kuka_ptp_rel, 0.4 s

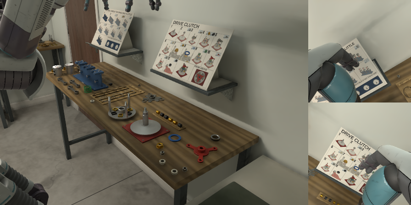R joints 8 141 42 108 -65 64 -130, 621 -179 592, 0 0 -100, 100 0 0, 119, tips 21 -13 152, 34 127 154, 9 130 154. L joints 106 56 -34 96 68 -109 25, 691 432 541, 0 0 -100, -100 0 0, 119, tips 21 14 152, 30 -130 154, 6 -130 154. Torso joints 491. Base. Camera -63 -1184 702, 54 73 -42, 80 -60 0

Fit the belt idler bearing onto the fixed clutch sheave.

R: PTP_REL {A1 -3.81, A2 -8.98, A3 1.03, A4 2.77, A5 -8.20, A6 1.75, A7 -0.95}
R: GRIP(90.5)
R: SET_thumb({thumb_x 0.2, thumb_y 13.9, thumb_z 0.4})
R: SET_index({index_x -0.1, index_y -14.1, index_z 0.3})
R: SET_middle({middle_x 0.0, middle_y -13.7, middle_z -0.1})
L: PTP_REL {A1 -0.35, A2 0.44, A3 0.25, A4 0.08, A5 0.26, A6 0.24, A7 -0.17}
